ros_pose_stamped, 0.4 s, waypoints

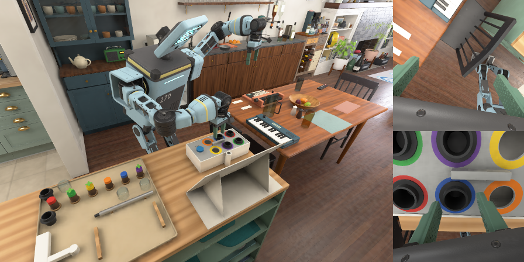R 488 -38 109, 0 0 -100, -17 -99 0, 52. L 425 440 389, 0 0 -100, 0 -100 0, 110. Base. Camera 899 -831 756, -47 66 -58, 81 59 1
right_pose: {position: {x: 0.4883, y: -0.0379, z: 0.1085}, orientation: {x: 0.997, y: -0.083, z: 0.002, w: 0.000}}
right_gripper: {position: 0.0516}
left_pose: {position: {x: 0.4250, y: 0.4404, z: 0.3888}, orientation: {x: 1.000, y: 0.000, z: 0.000, w: 0.002}}
left_gripper: {position: 0.1100}
base: {forward: 0.0000, left: 0.0000, turn_left: 0.000}

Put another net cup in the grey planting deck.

right_pose: {position: {x: 0.4323, y: -0.1930, z: 0.1203}, orientation: {x: 0.996, y: -0.093, z: 0.002, w: 0.000}}
right_gripper: {position: 0.0522}
left_pose: {position: {x: 0.4248, y: 0.4396, z: 0.3888}, orientation: {x: 1.000, y: 0.000, z: 0.000, w: 0.001}}
base: {forward: -0.0001, left: -0.0002, turn_left: 0.000}
